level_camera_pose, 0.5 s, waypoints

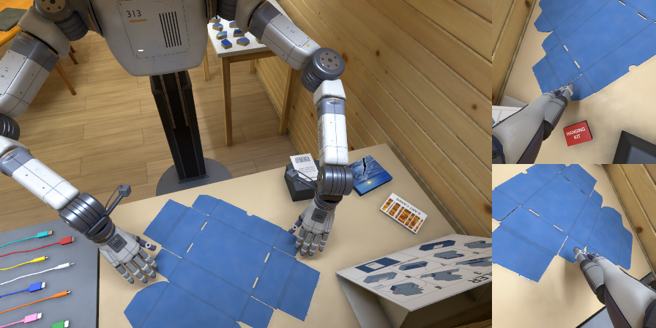R -329 794 293, -31 93 21, 77 38 -52, 28, tips 55 104 74, 26 141 100, 5 153 102, -18 145 97, -40 119 90. L 211 780 389, 20 87 46, 35 -50 79, 28, tips 55 -104 74, 26 -141 101, 4 -154 102, -18 -145 98, -39 -121 87. Base. Camera 1646, 1 80 60, 100 -2 0
R418699323469593521577538448028t500500500i500500500m500500500r500500500l500500500 L553695347520587546535450579028t500500500i500500500m500500500r500500500l500500500 B500500500

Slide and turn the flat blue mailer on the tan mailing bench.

R421704323469593521577538448028t501500499i500503496l500502498 L551701347520587546535450579028i500497496m501500500l499498497
